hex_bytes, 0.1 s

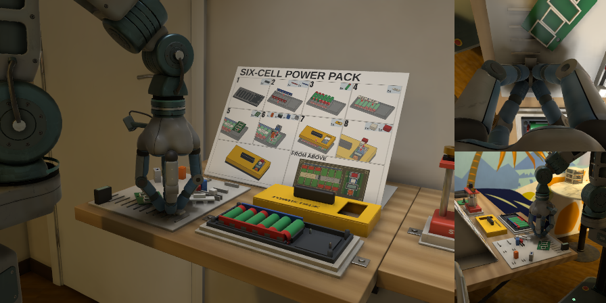R -101 263 684, 0 100 0, 98 0 22, 13, tips 0 -15 158, 17 0 158, 0 17 159, -16 0 159. Base. Camera 1095, 0 24 97, 100 -2 0

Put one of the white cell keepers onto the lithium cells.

8008007E6800800800FF7800800800800800800800800800800800800800800800
